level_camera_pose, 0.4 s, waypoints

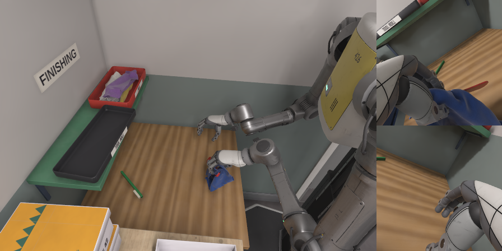R 127 772 793, -24 97 -5, -88 -19 43, 59, tips 12 14 134, 25 89 135, 7 89 135, -11 89 131. L 151 739 565, -27 96 9, 95 28 -11, 14, tips 16 -35 134, 25 -64 135, 7 -66 135, -12 -66 131. Base. Camera 885, 3 66 75, 100 -4 0
R532693448476597495412481543059t500500500i500500500m500500500r500500500 L538685391473596509595528489014t500500500i500500500m500500500r500500500 B500500500

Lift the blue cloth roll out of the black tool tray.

Ri500499501 L538685391473596509595528489000t501492498i499505498m500501499r500502500
